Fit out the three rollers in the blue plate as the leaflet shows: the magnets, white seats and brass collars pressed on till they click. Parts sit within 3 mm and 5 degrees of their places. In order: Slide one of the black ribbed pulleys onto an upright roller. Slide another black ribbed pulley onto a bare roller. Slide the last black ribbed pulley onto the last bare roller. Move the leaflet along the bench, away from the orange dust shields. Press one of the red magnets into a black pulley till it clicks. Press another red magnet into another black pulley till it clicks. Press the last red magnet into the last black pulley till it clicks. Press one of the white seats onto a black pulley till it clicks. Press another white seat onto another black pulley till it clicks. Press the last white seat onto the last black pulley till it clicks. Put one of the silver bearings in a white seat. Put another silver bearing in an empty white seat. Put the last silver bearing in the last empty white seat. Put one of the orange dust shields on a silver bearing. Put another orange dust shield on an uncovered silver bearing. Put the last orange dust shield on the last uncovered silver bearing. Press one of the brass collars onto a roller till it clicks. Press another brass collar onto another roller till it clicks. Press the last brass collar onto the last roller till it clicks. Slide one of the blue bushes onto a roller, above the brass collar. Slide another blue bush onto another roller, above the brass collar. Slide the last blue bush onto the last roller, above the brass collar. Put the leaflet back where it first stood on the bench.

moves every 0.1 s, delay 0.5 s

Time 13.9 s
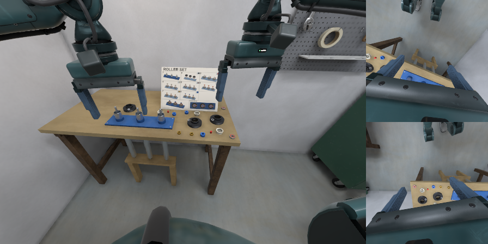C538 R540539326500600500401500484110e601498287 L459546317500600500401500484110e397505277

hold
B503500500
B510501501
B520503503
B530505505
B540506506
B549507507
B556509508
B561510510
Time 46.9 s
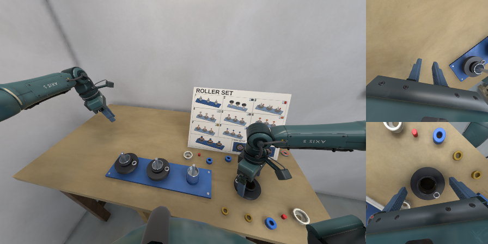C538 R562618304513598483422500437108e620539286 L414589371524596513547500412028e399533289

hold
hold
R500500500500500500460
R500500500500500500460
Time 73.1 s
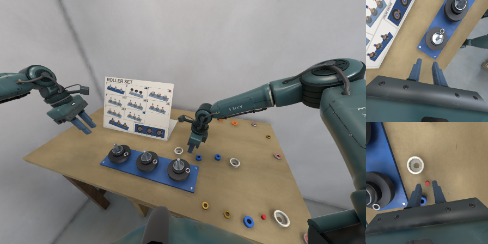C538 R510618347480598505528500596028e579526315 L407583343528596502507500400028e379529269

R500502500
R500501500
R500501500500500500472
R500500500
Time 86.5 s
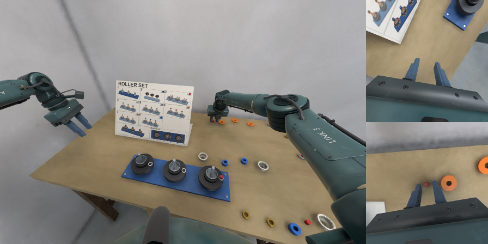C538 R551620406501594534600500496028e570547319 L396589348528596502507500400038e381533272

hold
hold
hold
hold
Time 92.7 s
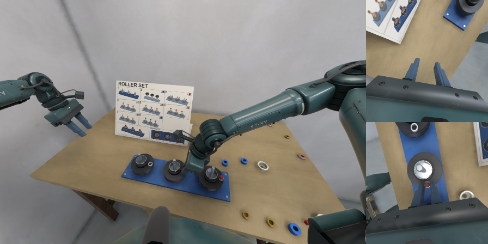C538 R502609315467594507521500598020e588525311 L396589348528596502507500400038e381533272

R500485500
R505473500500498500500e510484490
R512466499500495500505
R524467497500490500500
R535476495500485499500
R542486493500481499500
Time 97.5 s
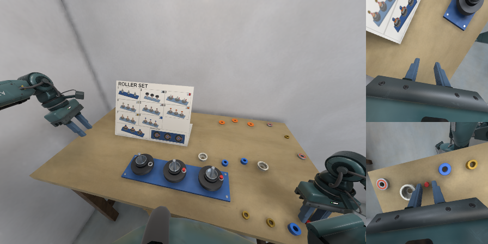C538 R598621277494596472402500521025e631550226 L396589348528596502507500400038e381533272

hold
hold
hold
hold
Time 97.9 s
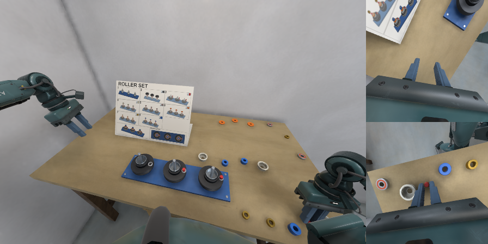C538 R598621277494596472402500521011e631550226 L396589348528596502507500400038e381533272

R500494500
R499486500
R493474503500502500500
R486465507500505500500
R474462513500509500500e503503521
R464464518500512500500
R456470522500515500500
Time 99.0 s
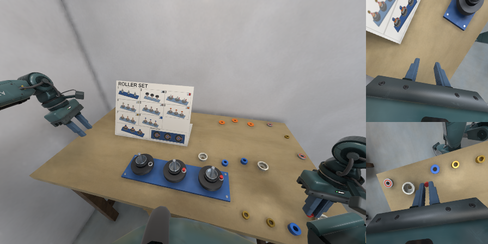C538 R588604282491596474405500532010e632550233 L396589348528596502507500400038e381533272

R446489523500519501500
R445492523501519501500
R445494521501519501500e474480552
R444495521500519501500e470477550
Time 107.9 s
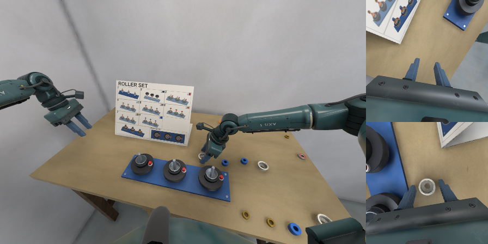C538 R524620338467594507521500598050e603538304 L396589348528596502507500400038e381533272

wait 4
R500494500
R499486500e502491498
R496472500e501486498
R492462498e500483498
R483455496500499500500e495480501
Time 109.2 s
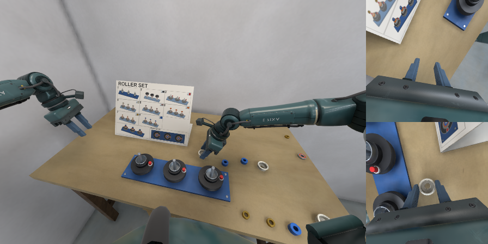C538 R522610338467594507521500598040e604533303 L396589348528596502507500400038e381533272

R447482489500499500500e457486518
R445487488500498500500e453489517
R445492488e451492514
R446497488500498501500e450495511
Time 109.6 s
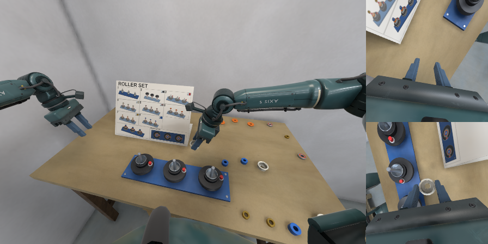C538 R508593335467594507519500598040e594525307 L396589348528596502507500400038e381533272

R447498489500498501500
R451500490
R457504491500499500500
R467508493
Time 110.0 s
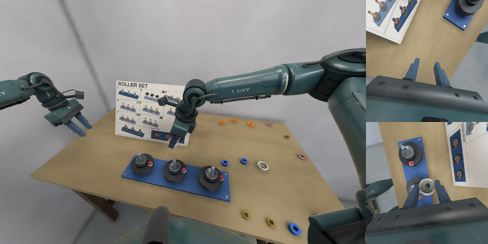C538 R485587330467594506517500599040e575520315 L396589348528596502507500400038e381533272

R476509495500499501500
R487509498
R495508499
R499505500
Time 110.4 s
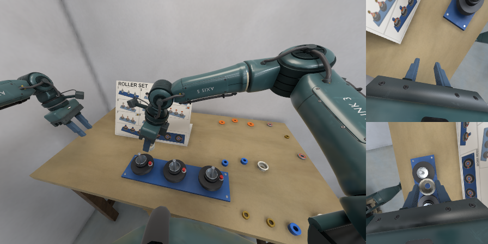C538 R465588326467594505515500599040e555520317 L396589348528596502507500400038e381533272

hold
hold
hold
R501501500
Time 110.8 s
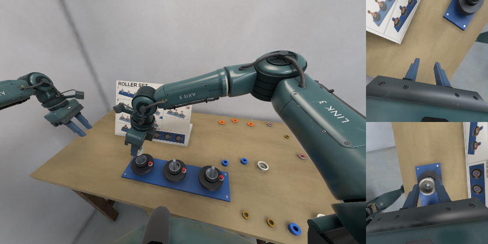C538 R458591325466594505514500599040e549522318 L396589348528596502507500400038e381533272

hold
R501502500
R501504500
R501507500
R500510500
R500512500
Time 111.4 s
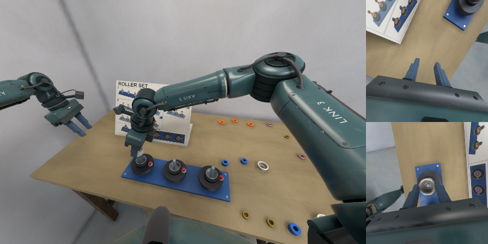C538 R458592325466594505514500599040e549523318 L396589348528596502507500400038e381533272

R500514500
R500514500
R500513500
R500511500500501500500
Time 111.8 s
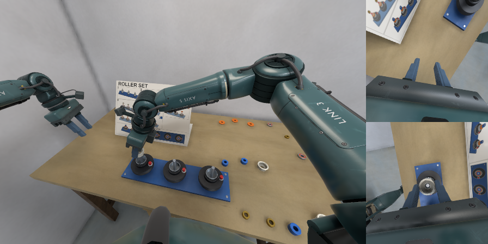C538 R458594325466594505514500599040e549524318 L396589348528596502507500400038e381533272

R500508500500503500500
R500505500500507500500
R500503500500511500500
R500502501500515500500
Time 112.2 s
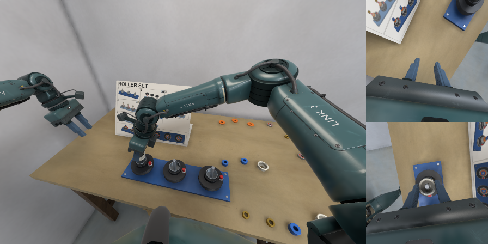C538 R458600325466594505514500599040e548527319 L396589348528596502507500400038e381533272

R500503500500516500500e491488496
R500504500500516499500
R500503500500515499500
R501502500500513500500
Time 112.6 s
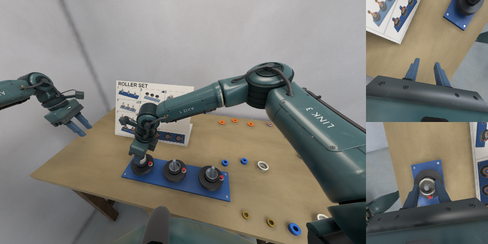C538 R458603325467594507521500598040e547527318 L396589348528596502507500400038e381533272

R501502500500510500500
hold
hold
R500500500500500500500
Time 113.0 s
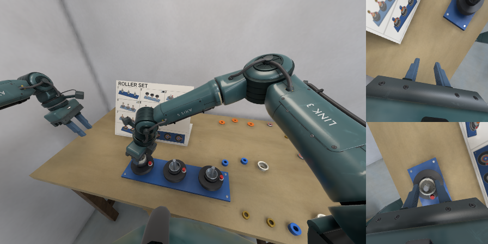C538 R458604325469594515543500590040e543523317 L396589348528596502507500400038e381533272

hold
hold
R501501500
R501502500500500500510
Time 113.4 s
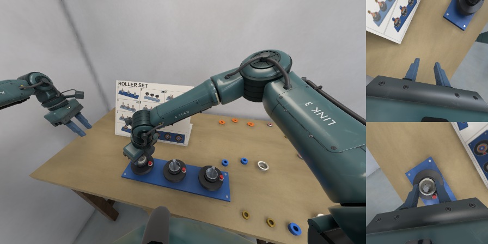C538 R458604326471594518553500585040e542522316 L396589348528596502507500400038e381533272

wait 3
R499499500
R498495501
R497491502
R497492502
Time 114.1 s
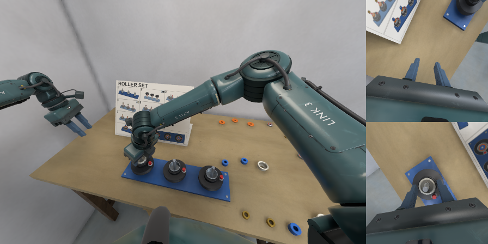C538 R459605326471594518553500585050e542522317 L396589348528596502507500400038e381533272

R497495502
hold
hold
hold
R500500500500500500479
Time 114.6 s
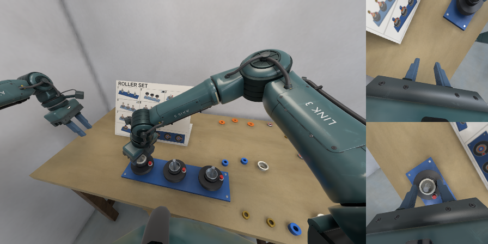C538 R458602326471594518553500585050e542521316 L396589348528596502507500400038e381533272

hold
hold
hold
hold
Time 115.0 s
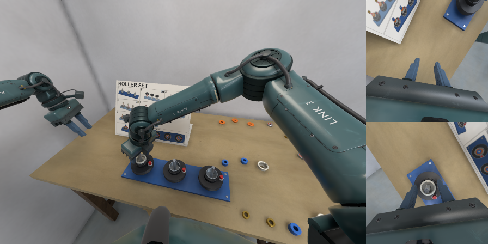C538 R457602326471594518553500585050e542521316 L396589348528596502507500400038e381533272

hold
R500502500
R500505500
R500506500
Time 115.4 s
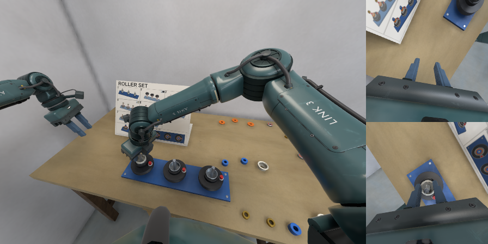C538 R457602326471594518553500585029e542521316 L396589348528596502507500400038e381533272

R500505500
R500503500
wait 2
R500504500
R500506500
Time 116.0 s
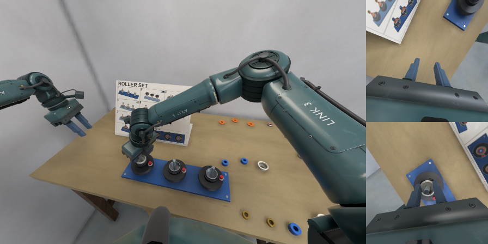C538 R457603327471594519553500585029e541522316 L396589348528596502507500400038e381533272

R500508501
R499510501
R499512501
R499513501
R499514501
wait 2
R499507501
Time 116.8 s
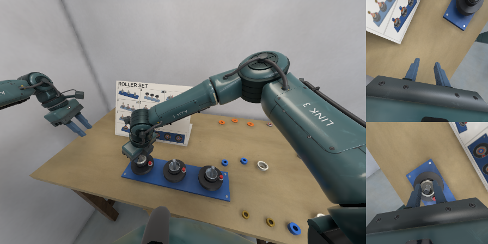C538 R457604327471594519553499585029e541523317 L396589348527596502507500400038e381533272

R499498501
R500481501
R503462501500500500529
R516455500
R529459501
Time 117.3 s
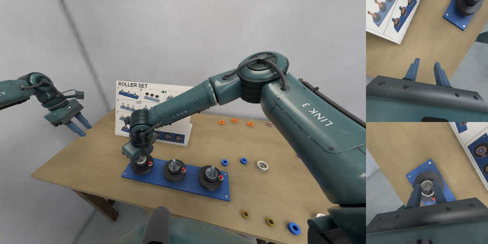C538 R457604327471594519553499585029e541523317 L396589348527596502507500400038e381533272

R543469501
R552478501
R556486500e557491491
R558491501e558494487
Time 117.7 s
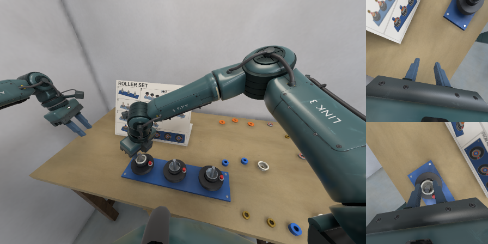C538 R458594327472594518553499585035e546516315 L396589348528596502507500400038e381533272

R559495501e558499484
R560498501e559505480
R560500501e557510477
R559501501e556514473
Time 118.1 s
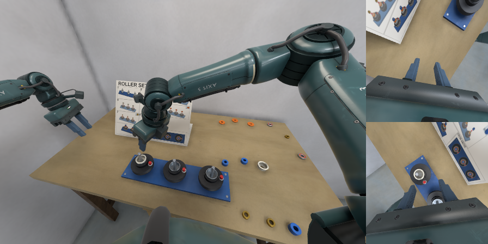C538 R476582327471594519553499585058e567510313 L396589348528596502507500400038e381533272

R559502501e553516469
R560504500e552520464
R560505500e549524460
R560506501500501499500e543527458
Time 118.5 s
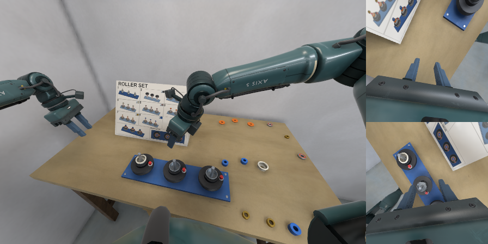C538 R501579327471594519553500585058e591512305 L396589348528596502507500400038e381533272

R560508501e539530455
R559510501e534533454
R559513501e527532454
R558515501
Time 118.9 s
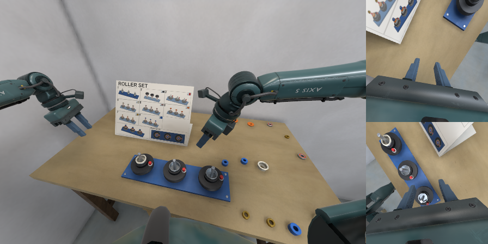C538 R525580326471594518553500585058e613520290 L396589348528596502507500400038e381533272

R557519501
R556523501
R552529501
R547533500
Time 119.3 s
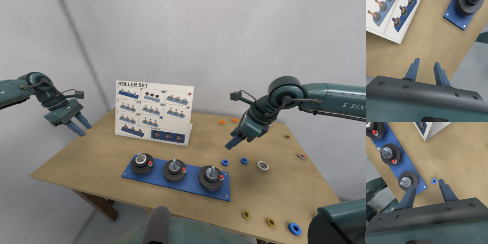C538 R549584326471594518553500585058e627533271 L396589348528596502507500400038e381533272

R537538500
R527538500
R517535500
R510529500e501495499
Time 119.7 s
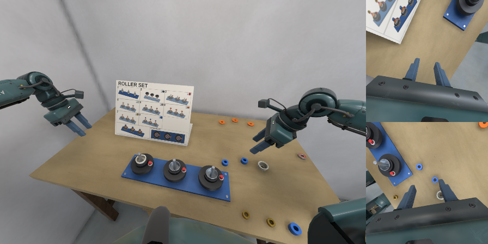C538 R572592326471594518553500585058e632545255 L396589348528596502507500400038e381533272

R504522500
R501514501
R500507501
hold
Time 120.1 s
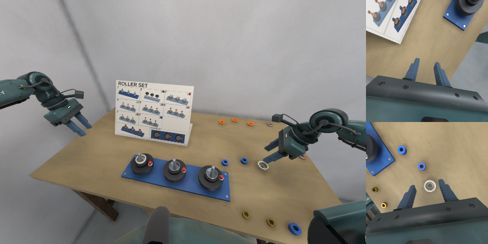C538 R586607326471594518553500585058e633548249 L396589348528596502507500400038e381533272

hold
hold
R499501498
R498502497
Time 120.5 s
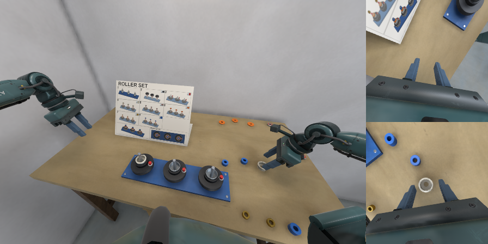C538 R588615326471594518553500585058e633547250 L396589348528596502507500400038e381533272

R497504497
R497505498
R498506499
R500506500
R500506500
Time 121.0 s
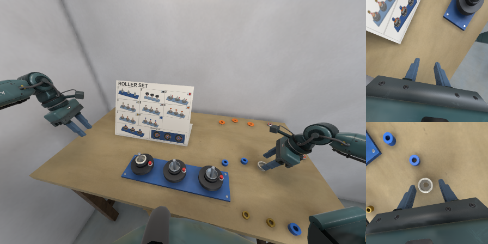C538 R587616326472594518553500585058e633547250 L396589348528596502507500400038e381533272

R500505500
R500503500e501497501
R500502500e500497502
Re500499500
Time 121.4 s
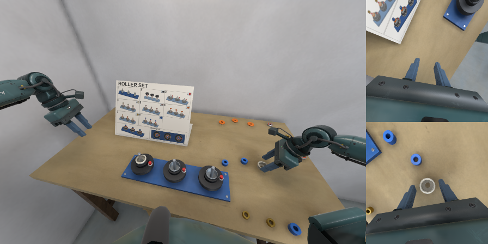C538 R587618325472594518553500585058e633547250 L396589348528596502507500400038e381533272

hold
hold
R500500500500500500460
R500500500500500500460
